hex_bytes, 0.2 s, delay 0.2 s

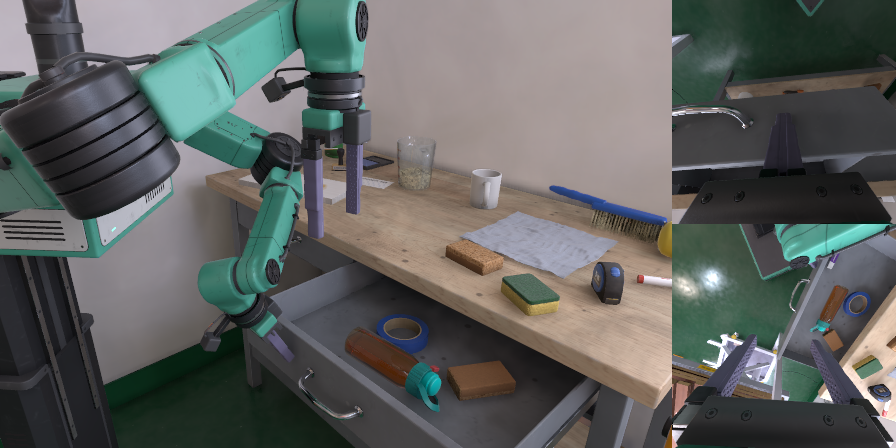R -3 232 577, 0 100 0, 52 0 85, 80. L -98 583 753, 36 88 32, -65 0 76, 0. Camera 648, 0 39 92, 100 1 0

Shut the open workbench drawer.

7FE7FA8008008008010006D98008B7802760803FFF
